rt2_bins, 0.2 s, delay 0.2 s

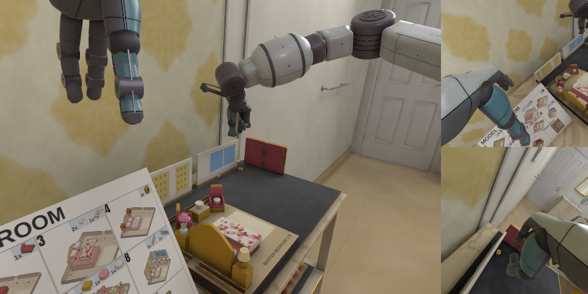R 834 -149 983, 1 -4 -100, 31 -95 5, 13, tips 24 34 133, 26 82 135, 8 54 93. L 464 452 1228, 0 0 -100, -100 0 0, 119, tips 22 14 152, 30 -130 154, 6 -130 154. Base. Camera 130 564 1287, 70 -63 -34, -65 -76 5

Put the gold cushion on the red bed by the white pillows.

0 134 113 114 128 128 140 227 128 128 128 128 128 128 128 128 128 128 128 128 128 128 128 0 128 128 128 128 128 128 128 128 128 128 128 128
